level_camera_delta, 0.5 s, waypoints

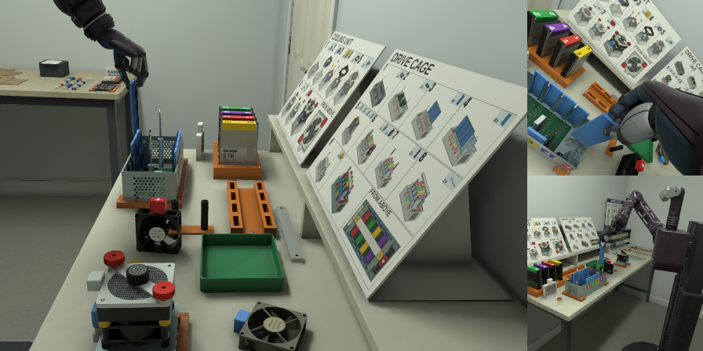R -274 190 968, 4 100 0, 99 -4 13, 0, tips 13 33 104, 19 46 105, 6 45 105, -8 35 48, -18 35 44. Base. Camera 458, 2 37 93, 100 -6 0

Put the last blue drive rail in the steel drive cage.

R481583519499498501499t501507497i499497499m500496498r500500500l501499501 B500500500
